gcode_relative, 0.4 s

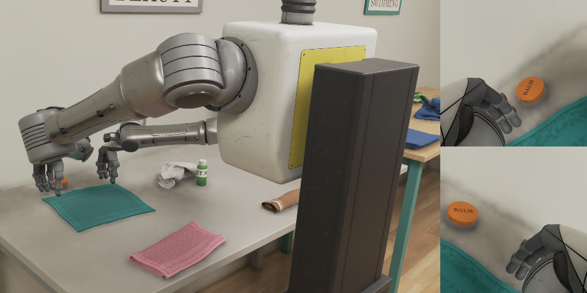R 786 -47 39, -3 9 -100, 100 -7 -4, 39, tips 14 23 134, 25 78 135, 6 78 135, -11 79 132. L 800 135 38, -4 -7 -100, -100 2 4, 38, tips 14 -23 134, 25 -78 135, 7 -78 135, -11 -79 131. Base. Camera -531 801 667, 66 -69 -31, -70 -71 7

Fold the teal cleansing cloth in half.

T1 G91 G1 X1.6 Y0.2 Z-16.0 A0.0 B0.0 C0.0 S38.8
T2 G91 G1 X1.5 Y-0.4 Z-15.9 A-0.1 B0.1 C0.0 S38.3
